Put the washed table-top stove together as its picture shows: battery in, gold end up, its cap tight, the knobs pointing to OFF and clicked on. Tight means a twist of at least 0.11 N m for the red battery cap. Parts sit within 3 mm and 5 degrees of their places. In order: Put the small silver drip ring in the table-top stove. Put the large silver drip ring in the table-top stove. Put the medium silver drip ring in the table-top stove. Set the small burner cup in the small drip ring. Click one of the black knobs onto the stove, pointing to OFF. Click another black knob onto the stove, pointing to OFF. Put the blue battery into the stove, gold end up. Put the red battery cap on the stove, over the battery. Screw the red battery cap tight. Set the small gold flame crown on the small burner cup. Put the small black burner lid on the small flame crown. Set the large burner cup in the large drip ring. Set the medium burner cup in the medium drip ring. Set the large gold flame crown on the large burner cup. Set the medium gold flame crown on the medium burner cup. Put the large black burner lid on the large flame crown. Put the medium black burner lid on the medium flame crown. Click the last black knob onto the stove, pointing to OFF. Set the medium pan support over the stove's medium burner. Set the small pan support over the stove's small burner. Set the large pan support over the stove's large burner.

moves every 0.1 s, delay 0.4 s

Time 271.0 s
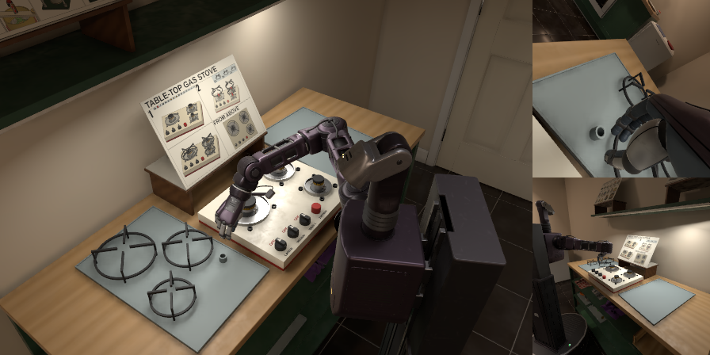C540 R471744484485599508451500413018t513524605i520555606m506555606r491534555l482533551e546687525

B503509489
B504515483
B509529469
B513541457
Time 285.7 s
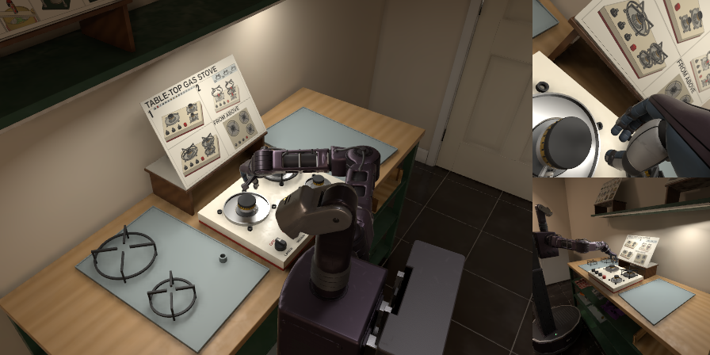C540 R484734524515597521436494576017t512524604i520554606m505555605r492533556l482533550e560686489

R464506444500479498500e462506502
R464506443501479498500e460505501
R465505444501479499500
R465505445501479499500
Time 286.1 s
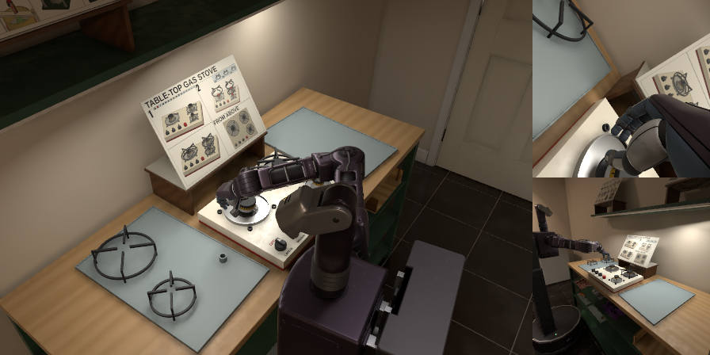C540 R469737499511596526414496551017t512524604i520554606m505555605r492533556l482533550e550688491

R465506444501479499500
R467506446501480499500
R470506451501482499500e459503487
R475505459501485500500
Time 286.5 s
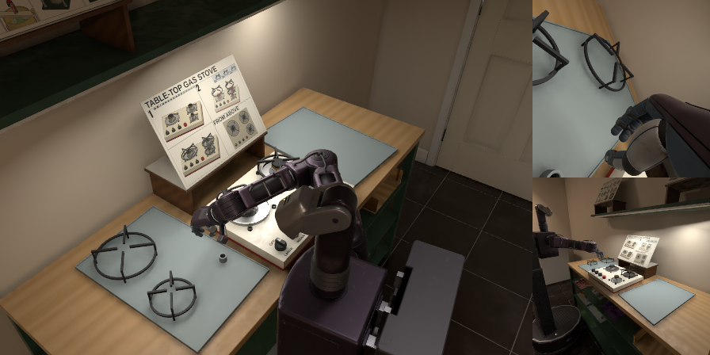C540 R453740475505595530402498522017t512524604i520554606m505555605r492533556l482533550e532691491

R484505473501490500500
R491505485500494500500
hold
hold
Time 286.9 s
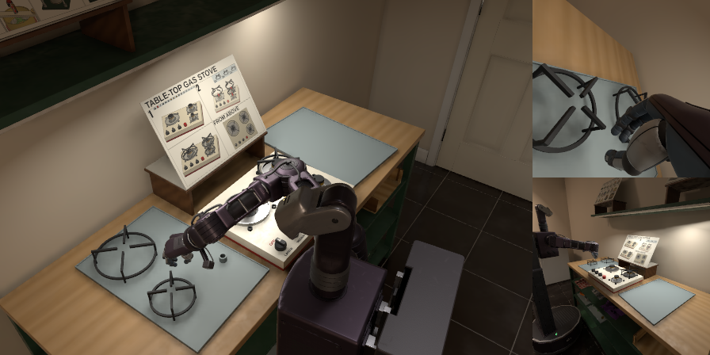C540 R438742452497595532400500492017t512524604i520554606m505555605r492533556l482533550e512694486

R501499499
hold
R500502499
R501507499
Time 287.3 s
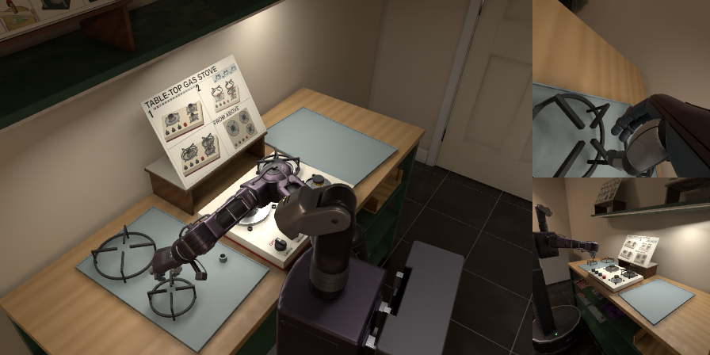C540 R433744444494595532402500482017t512524604i520554606m505555605r492533556l482533550e506696483

R502512498
R501516499501499500500
R500516499t500504500i500494500m500495500
R500510498500500500500
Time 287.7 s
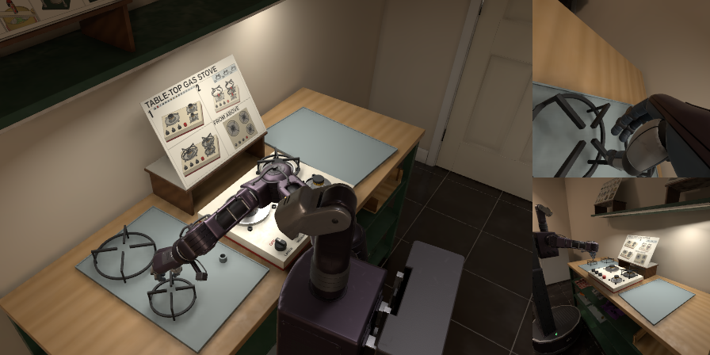C540 R433745444494595532402500482017t512524604i520554606m505555605r492533556l482533550e506696483

R500503499t500504500i500494500
R501501499t500504500i500494499m500495500
Rt500504500i500494500m500495500
Rt500504500m500495500
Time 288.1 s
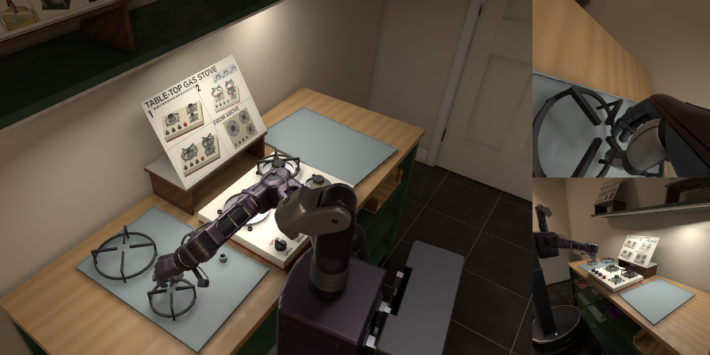C540 R433752444494594532402500481014t512526604i520552606m505553605r492533556l482533550e507700482

R500500499i499500500m500495500
Rt501505499i499495498m500498499
Rt502517493i497490496m499493496r500500498l500500498
Rt504529486i496484493m499488492
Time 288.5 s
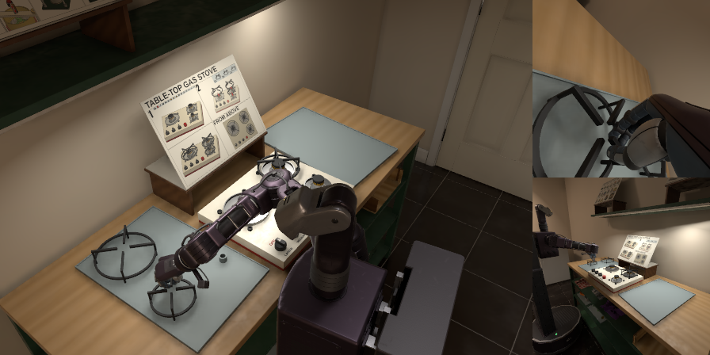C540 R434752444494594532402500481004t512530605i521546606m505547605r492533556l482533550e507700482

R500499499499500500500t505532482i495482491m498486491r500500497l501500498
R500497499497500501500t504532482i495482491m498485491l501500498
R501495499496500501500i493483492r500500498
R501491499496500501500r500500498l500500498
R500489500496500501500i495482491r500500498l500500498
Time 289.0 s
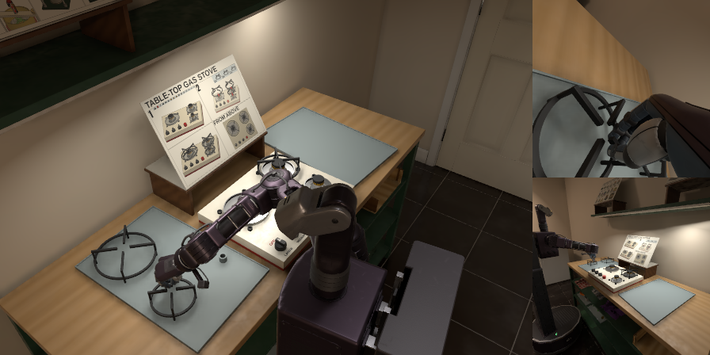C540 R434752444494594532402500481001t513532604i521545606m506545605r492533554l482533549e507700482

R500492499
Rt505531483r500500498l500500498
hold
hold
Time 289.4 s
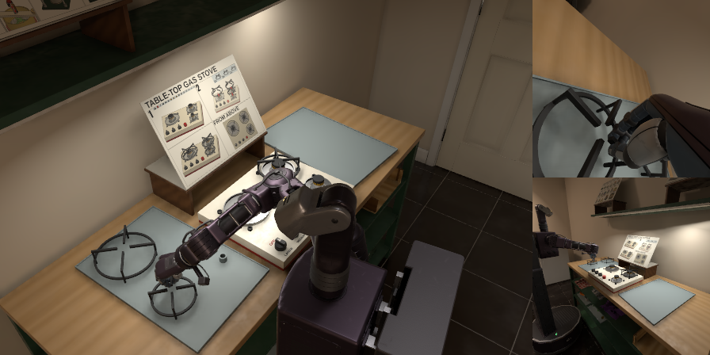C540 R434750444493596527402498481000t512532604i520544606m506545605r492533552l483533547e509700483

Rr499501498l500501499
hold
R501500499
hold
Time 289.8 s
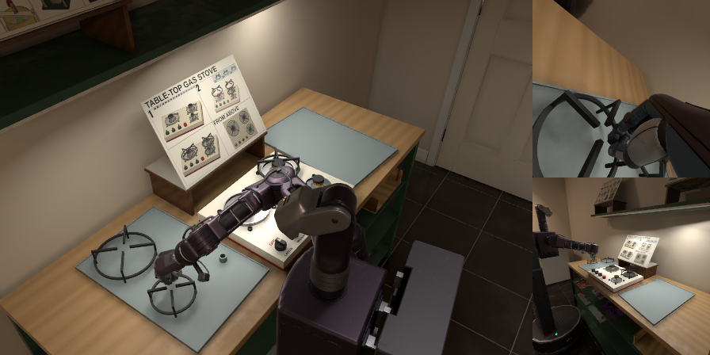C540 R434749444493597525402497481000t512532604i520544606m506545605r492533550l482533545e509699484

hold
R500499499
Rt506531482r500501499l500501499
hold
R501496499
